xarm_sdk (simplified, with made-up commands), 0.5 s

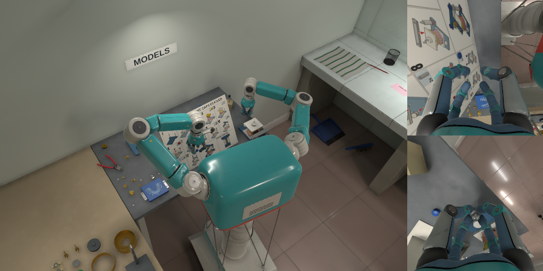R 494 -285 61, -1 0 -100, -99 -16 1, 15, tips 0 -14 123, 14 0 123, 0 14 123, -14 0 123. L 302 130 151, 0 0 -100, -71 -71 0, 30, tips 0 22 123, 21 0 123, 0 -21 123, -21 0 123. Base. Camera -634 542 1474, 58 -28 -77, -42 -91 2
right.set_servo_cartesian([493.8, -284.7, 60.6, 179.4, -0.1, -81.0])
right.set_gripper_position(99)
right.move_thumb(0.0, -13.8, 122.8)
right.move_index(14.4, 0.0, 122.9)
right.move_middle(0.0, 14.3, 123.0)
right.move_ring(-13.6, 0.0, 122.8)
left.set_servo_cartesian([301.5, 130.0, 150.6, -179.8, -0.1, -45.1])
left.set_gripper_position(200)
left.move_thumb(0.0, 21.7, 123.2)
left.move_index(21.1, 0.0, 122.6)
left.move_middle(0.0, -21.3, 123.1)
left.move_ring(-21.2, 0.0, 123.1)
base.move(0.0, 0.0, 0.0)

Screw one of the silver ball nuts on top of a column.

right.set_servo_cartesian([408.0, -300.4, 128.0, 179.5, -0.1, -81.9])
right.set_gripper_position(0)
right.move_thumb(0.0, -6.4, 119.3)
right.move_index(2.7, 0.0, 117.1)
right.move_middle(0.0, 2.4, 117.3)
right.move_ring(-2.5, 0.0, 117.1)
left.set_servo_cartesian([301.5, 129.9, 150.4, -179.8, -0.1, -45.1])
left.move_thumb(0.0, 21.8, 123.2)
left.move_index(21.2, 0.0, 122.6)
left.move_middle(0.0, -21.6, 122.7)
left.move_ring(-21.5, 0.0, 122.8)
